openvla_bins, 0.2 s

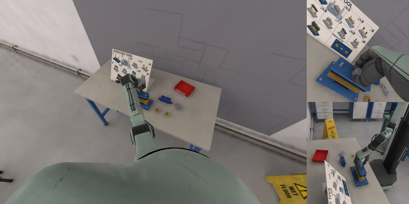R -119 -90 1000, 0 59 81, 43 -73 53, 17, tips 19 37 149, 31 72 150, 8 73 149, -13 49 79. Base. Camera 1713, 0 -59 -81

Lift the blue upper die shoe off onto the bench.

128 128 128 128 128 128 1 128 132 126 128 126 127 128 125 127 128 128 127 128 128 128
